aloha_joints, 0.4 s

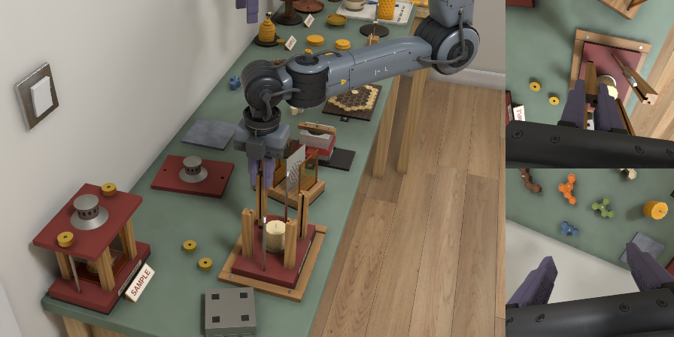R joints -35 -1 10 135 24 -101 -32, 218 -326 261, 0 0 -100, 0 100 0, 94. L joints -12 -1 3 103 -11 -91 62, 358 246 156, 0 0 -100, -80 59 0, 17. Torso joints 787. Base. Camera 639 1112 869, -23 -76 -60, -96 29 0
[-0.216, -0.011, 0.044, 1.798, -0.188, -1.583, 1.077, 0.18, -0.608, -0.019, 0.166, 2.355, 0.418, -1.768, -0.558, 1.00, 0.787, 0.000, 0.000, 0.000]

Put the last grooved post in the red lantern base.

[-0.216, -0.008, 0.045, 1.780, -0.187, -1.565, 1.074, 0.10, -0.608, -0.019, 0.166, 2.355, 0.418, -1.768, -0.558, 1.00, 0.787, 0.000, 0.000, 0.000]
